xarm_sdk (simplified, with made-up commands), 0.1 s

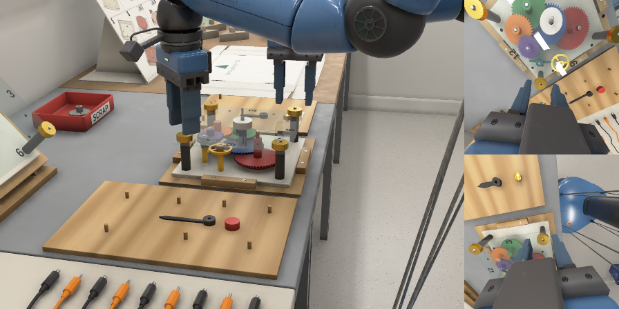R 354 -108 100, 0 1 -100, -100 0 0, 42. L 513 53 101, 0 0 -100, -67 75 0, 42. Base. Camera 231 913 440, 21 -89 -40, -97 -22 -1
right.set_servo_cartesian([354.1, -108.4, 100.2, -179.8, 0.3, -90.0])
right.set_gripper_position(383)
left.set_servo_cartesian([513.0, 53.1, 100.8, -179.9, 0.2, -138.2])
left.set_gripper_position(376)
base.move(0.0, 0.0, 0.0)

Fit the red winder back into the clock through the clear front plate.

right.set_servo_cartesian([369.9, -134.5, 110.9, -180.1, -0.1, -71.5])
right.set_gripper_position(311)
left.set_servo_cartesian([496.7, 76.4, 110.5, -179.9, 0.2, -118.7])
left.set_gripper_position(340)
base.move(0.1, 0.0, 0.0)
